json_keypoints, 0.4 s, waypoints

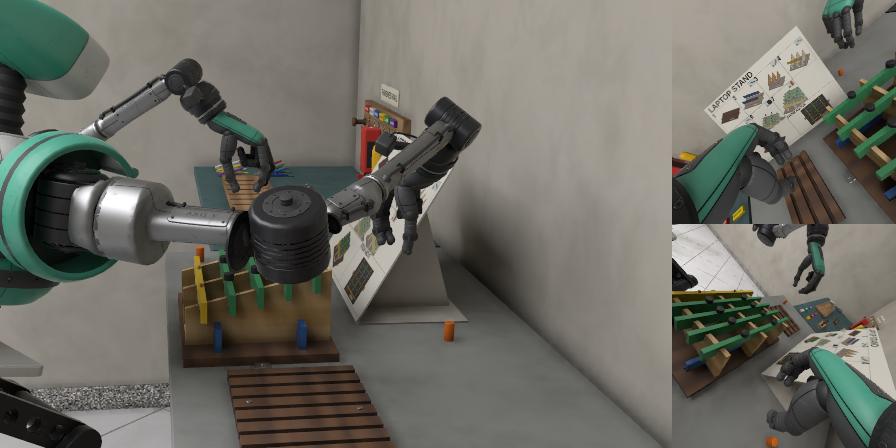R 546 -369 163, 1 2 -100, 24 97 2, 41, tips 15 14 125, 24 70 126, 6 70 126, -10 40 66, -21 39 60. L 564 6 188, 2 -4 -100, -77 63 -4, 23, tips 15 -28 125, 24 -66 125, 7 -66 125, -10 -40 66, -21 -39 60. Base. Camera -560 -1322 531, 70 68 -23, 70 -71 3
{"right": {"points": [545.6, -371.2, 283.4, 538.9, -398.3, 162.8, 553.9, -339.2, 164.1], "thumb": [15.0, 14.0, 124.8], "index": [23.7, 70.2, 125.7], "middle": [6.3, 69.8, 125.7], "ring": [-10.1, 40.3, 65.6], "little": [-21.0, 39.2, 59.9]}, "left": {"points": [562.1, 11.0, 307.9, 548.0, 19.7, 187.2, 580.8, -7.3, 188.9], "thumb": [14.7, -28.0, 124.7], "index": [23.9, -65.6, 125.1], "middle": [6.6, -65.6, 125.1], "ring": [-9.6, -40.2, 65.7], "little": [-21.3, -38.7, 59.7]}, "base": [0.0, 0.0, 0.000]}

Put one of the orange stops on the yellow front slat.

{"right": {"points": [576.8, -393.1, 248.2, 568.1, -413.3, 127.9, 586.3, -369.6, 128.6], "thumb": [15.0, 23.5, 124.3], "index": [23.7, 63.7, 125.2], "middle": [6.3, 63.9, 124.7], "ring": [-10.1, 40.2, 65.7], "little": [-21.5, 39.6, 59.5]}, "left": {"points": [562.1, 11.2, 307.8, 548.0, 19.8, 187.0, 580.7, -7.1, 188.7], "thumb": [14.2, -28.2, 124.4], "index": [23.7, -65.9, 125.9], "ring": [-9.6, -40.3, 65.3], "little": [-21.1, -38.6, 59.8]}}
